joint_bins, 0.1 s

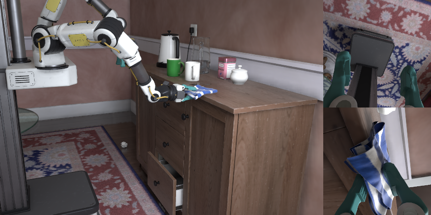R joints 49 77 33 92 -39 -55 73, 630 -319 800, 100 1 -7, 7 0 100, 18. L joints -24 18 0 114 0 47 24, 401 26 895, 0 0 -100, 0 -100 0, 72. Torso joints 573. Camera -12 -1481 1109, 38 88 -28, 92 -39 1

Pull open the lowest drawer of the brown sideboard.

128 128 128 128 128 128 128 39 128 128 128 128 128 128 128 255 128
